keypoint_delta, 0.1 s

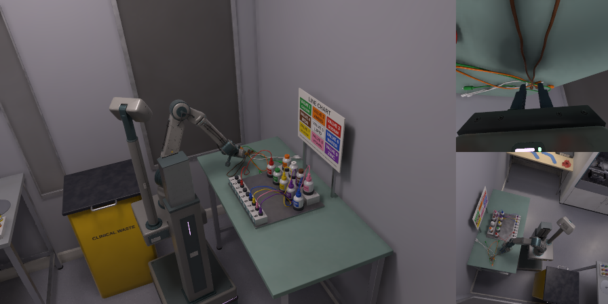R -24 1233 1927, 31 71 63, -89 -1 45, 24. Base. Camera 1295, -4 53 85, 100 9 0

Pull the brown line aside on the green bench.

R507511513 B500500500
